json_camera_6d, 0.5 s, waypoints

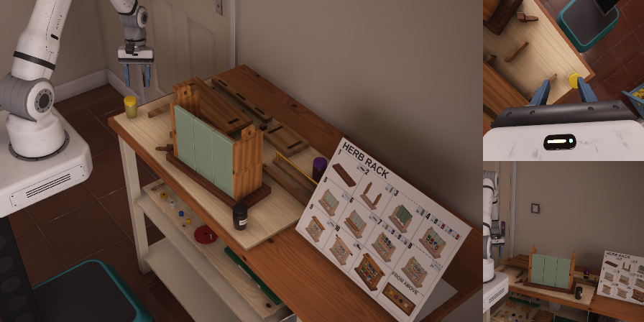R -344 -257 2095, -2 89 46, -100 -1 -4, 55. Base. Camera 1310, 0 -76 -65
{"arm": {"position": [-0.344, -0.257, 2.095], "rotation": [0.032, 0.460, -0.887, -0.999, -0.007, -0.040], "gripper": 0.055}, "base": [0.000, 0.000, 0.000]}

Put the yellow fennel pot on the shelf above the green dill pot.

{"arm": {"position": [-0.380, -0.232, 2.140], "rotation": [-0.035, 0.470, -0.882, -0.999, -0.023, 0.027], "gripper": 0.055}, "base": [0.000, 0.000, 0.000]}
